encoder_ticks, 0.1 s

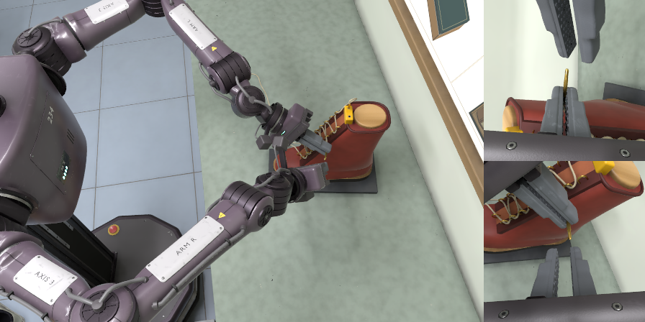R joints 104 34 -111 87 -25 3 59, 684 -18 239, 54 58 -61, 82 -20 54, 12. L joints 96 36 -104 94 -23 -28 32, 702 37 237, 81 -35 -47, -49 1 -87, 3. Torso joints 713. Base. Camera 565 -500 1103, -5 51 -86, 100 -3 -8
3228,2438,789,3035,1762,2085,2724,12,3137,2453,863,3116,1783,1725,2412,3,713,0,0,2048

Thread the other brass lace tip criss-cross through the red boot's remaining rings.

3196,2475,763,3066,1844,2058,2645,12,3127,2440,891,3117,1773,1705,2458,0,713,0,0,2048
